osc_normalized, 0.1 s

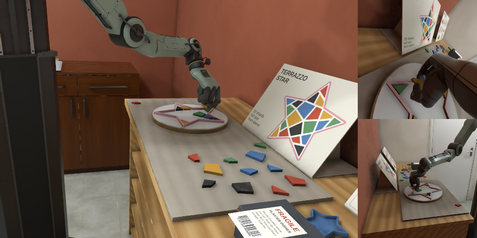R 237 612 61, 1 0 -100, 96 -27 1, 7, tips 22 37 128, 24 73 131, 8 54 75, -14 52 67. Base. Camera 854 -368 409, -58 74 -34, 77 63 7

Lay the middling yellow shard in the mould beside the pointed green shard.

[-0.078, 0.021, -0.010, 0.000, 0.000, 0.000, 1.00, 0.000, 0.000, 0.000, 0.000, 0.000, 0.000, 0.000, 0.000, 0.000, 0.000, 0.000, 0.000, 0.000, 0.000, 0.000]
